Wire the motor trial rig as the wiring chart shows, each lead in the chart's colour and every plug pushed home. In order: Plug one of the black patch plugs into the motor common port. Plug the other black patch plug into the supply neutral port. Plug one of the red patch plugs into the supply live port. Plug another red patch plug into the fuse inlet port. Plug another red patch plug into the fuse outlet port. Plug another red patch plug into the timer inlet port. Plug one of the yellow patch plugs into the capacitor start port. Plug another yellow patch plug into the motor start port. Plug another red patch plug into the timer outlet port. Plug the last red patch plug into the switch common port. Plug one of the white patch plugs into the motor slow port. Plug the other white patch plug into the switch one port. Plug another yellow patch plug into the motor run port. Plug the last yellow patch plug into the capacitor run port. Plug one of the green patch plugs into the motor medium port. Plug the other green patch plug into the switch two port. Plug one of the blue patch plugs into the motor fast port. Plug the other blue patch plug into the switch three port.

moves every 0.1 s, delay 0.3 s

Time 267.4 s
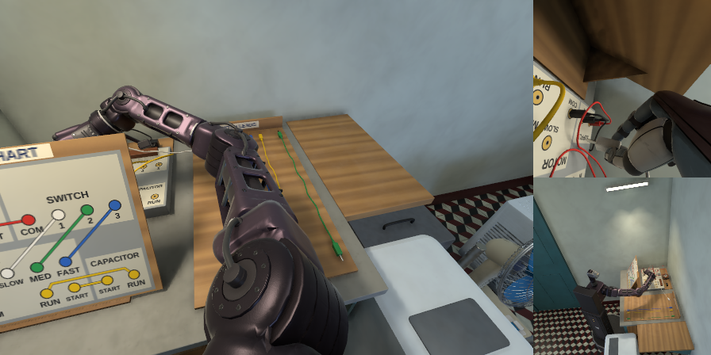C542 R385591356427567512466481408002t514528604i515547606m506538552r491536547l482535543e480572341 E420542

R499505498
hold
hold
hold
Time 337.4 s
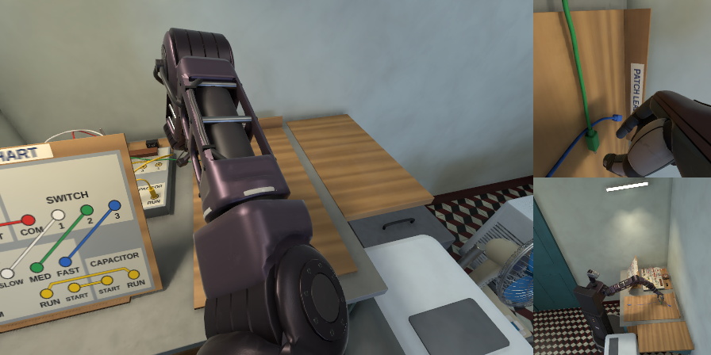C542 R472611403572568517477500597012t512522605i513557605m506536562r492534555l482532550e475530337 E420542

R501502499
hold
hold
Rt500505500i500495500
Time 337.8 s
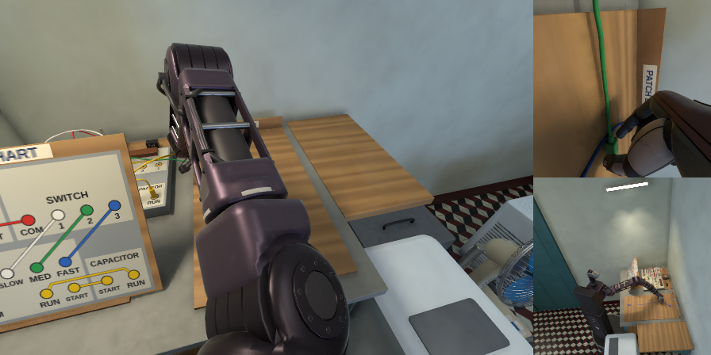C542 R472616403571569517477500597012t512522605i513557605m506536562r492534555l482532550e474533337 E420542

hold
Rt500505500i500495500
Rt500505500i501494500
Rt500505500i501494500
Rt500505500i501494500
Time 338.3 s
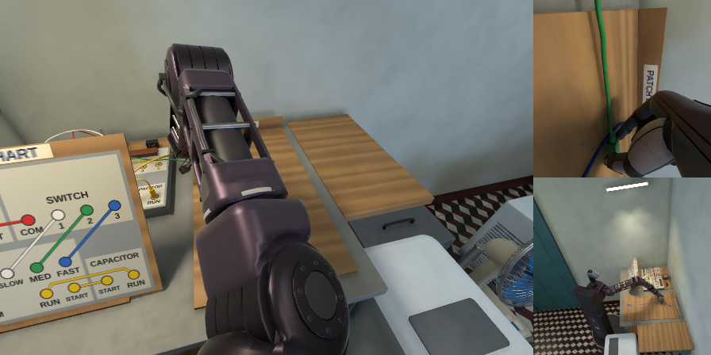C542 R472616403571569517477500597006t513526605i513553606m506536562r492534555l482532550e474533338 E420542

Rt501504498i501495498
Rt501510496i501490496m500500498r500500498l500501498
Rt502516493i503485493m500500497l501500498
Rr500500497
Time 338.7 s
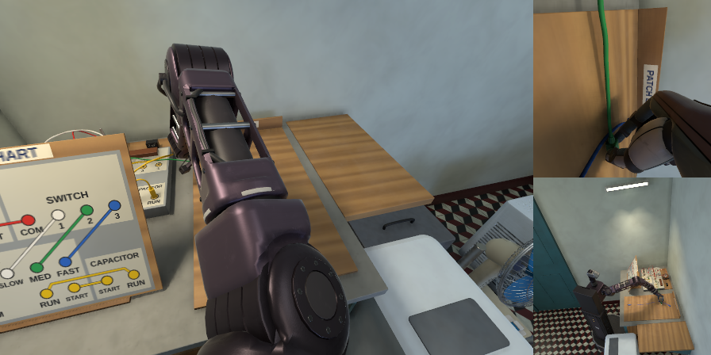C542 R472616403571569517477500597002t512529605i513550607m506537562r492534555l482532550e474533338 E420542

Rm500500497l501500498
Rt502514495i501485494m500500497r500500498
Rr500500498l500500498
hold
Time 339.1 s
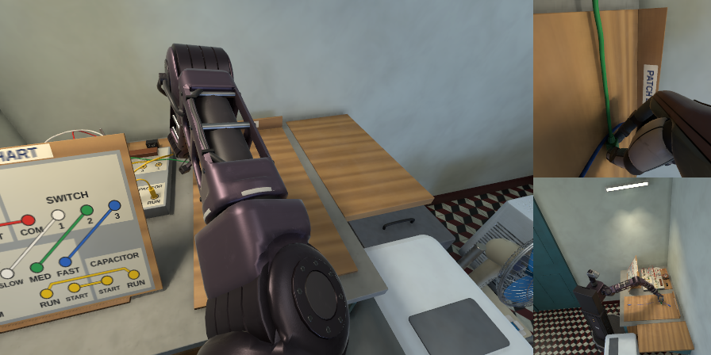C542 R472616403571569517477500597000t513530604i515549605m506537559r492534553l483533548e474533338 E420542

Rm500500497r500500498l500500498
hold
R500496499
R500491499m500501498r500500498l500501498
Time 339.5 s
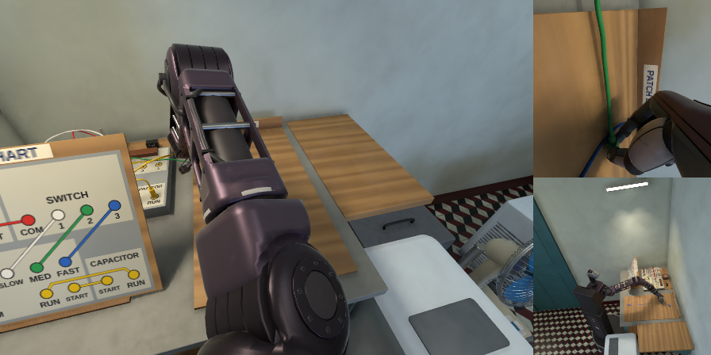C542 R472616403571569517477500597000t513530604i513549605m506537556r492534551l482533546e474533338 E420542

R499482499499500503500
R498472500497499509500
R497466502495498514500
R497466502493498517500r500501499l500501499
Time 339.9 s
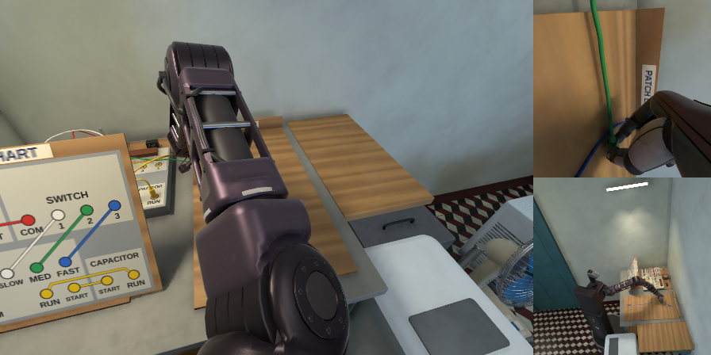C542 R472614403571569517477500597001t513530604i513549605m506537553r492534549l482533544e476530337 E420542

R496468502493498518500
R496471502493498519500
R496472502493498519500
R495472503493498519500r499501499
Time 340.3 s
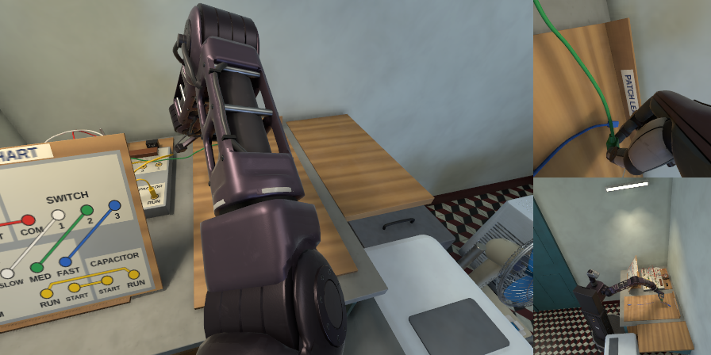C542 R470601404555583513474502597001t513530604i513549605m506538553r492534548l482534543e489519336 E420542

R494472503494498518500
R491472503494498518500
R488471503493497518500
R483470503493497518500
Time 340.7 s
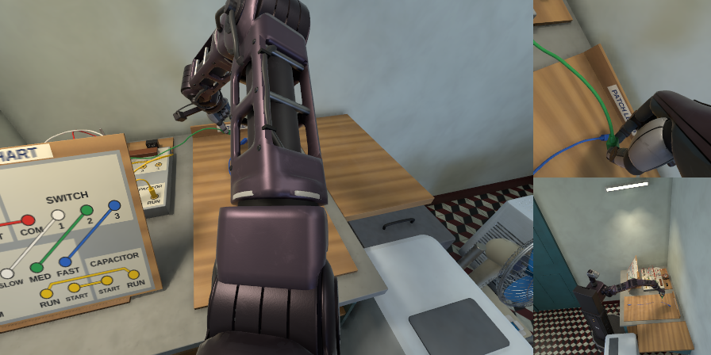C542 R467590405530595505470504595001t513530604i513549605m506538553r492535547l482535543e503516335 E420542

R479469503493498518500
R475468503493498518500
R472468503493498519500
R470468502493498519500
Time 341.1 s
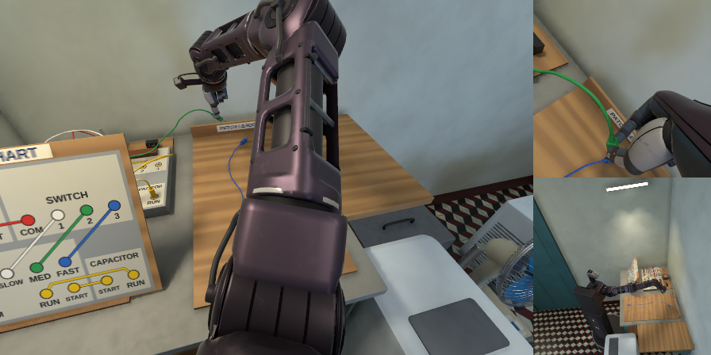C542 R461579406505600497465505594001t513530604i513549605m506538553r491536547l482535542e511520337 E420542

R468470501493498519500
R465473499494498519500
R461477495494498519500
R456480491494497518500
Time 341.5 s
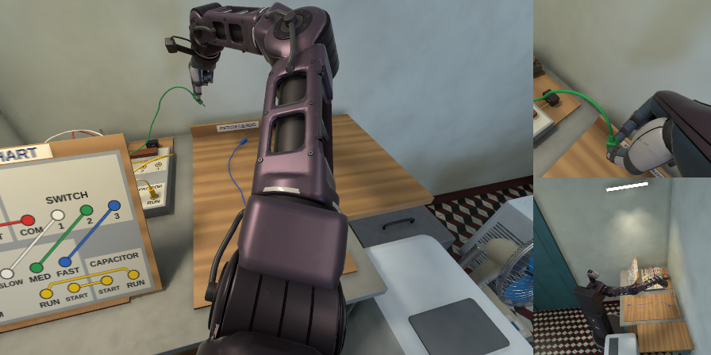C542 R449566407480597486461505592001t513530604i513549605m506538553r491536547l482535542e508526340 E420542

R452488487493497518500
R451498483494498517500
R457512479495499514500
R467527476497499510500
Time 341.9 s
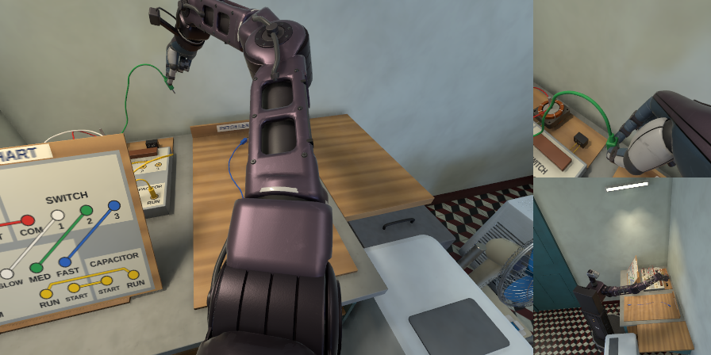C542 R431556405457587476457503590001t513530604i513549605m506538553r491536547l482535542e499529341 E420542

R478539475498499506500
R487547476
R493551479500500501500e509514504
R497551483e506514503
